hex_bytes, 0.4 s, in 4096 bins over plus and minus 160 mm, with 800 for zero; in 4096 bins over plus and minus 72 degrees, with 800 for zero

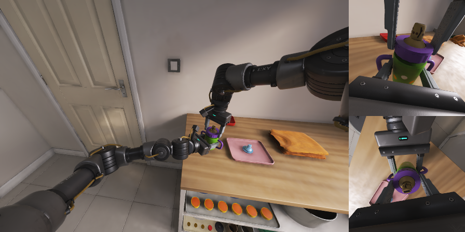R 193 385 442, 0 100 0, -65 0 76, 66. L 195 447 444, 82 26 51, 53 0 -85, 64. Base. Camera 525, 0 55 83, 100 0 0

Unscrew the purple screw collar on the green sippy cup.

7FF8008007FE8077544448048058057EB8048028BD800800800
